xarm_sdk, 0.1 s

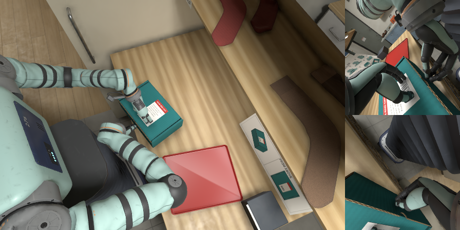R 317 30 56, 82 19 -55, -58 31 -76, 0, tips 12 34 104, 18 42 105, 4 41 105. L 374 31 93, 7 -1 -100, -14 99 -2, 32, tips 14 -17 104, 18 -62 105, 3 -62 105. Base. Camera 281 -315 912, 23 33 -92, 85 -53 2
right.set_servo_cartesian([316.8, 30.1, 56.5, -125.8, 21.2, -91.8])
right.set_gripper_position(0)
right.move_thumb(12.5, 34.4, 104.4)
right.move_index(18.1, 41.8, 105.4)
right.move_middle(3.8, 40.9, 104.7)
left.set_servo_cartesian([373.7, 31.1, 93.4, -178.8, 3.7, -171.6])
left.set_gripper_position(340)
left.move_thumb(13.6, -17.1, 104.3)
left.move_index(17.7, -62.0, 105.5)
left.move_middle(3.5, -61.8, 105.2)
base.move(0.0, 0.0, 0.0)

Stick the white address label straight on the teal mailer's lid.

right.set_servo_cartesian([317.0, 30.0, 56.4, -125.8, 21.2, -91.8])
right.move_thumb(13.5, 38.4, 103.5)
right.move_index(17.7, 38.4, 104.5)
right.move_middle(3.7, 40.6, 105.1)
left.set_servo_cartesian([371.8, 31.2, 89.0, -178.5, 3.2, -171.6])
left.set_gripper_position(349)
left.move_thumb(19.9, -16.2, 104.4)
left.move_index(17.7, -62.1, 105.5)
left.move_middle(3.5, -61.0, 105.2)
base.move(0.0, -0.2, 0.0)
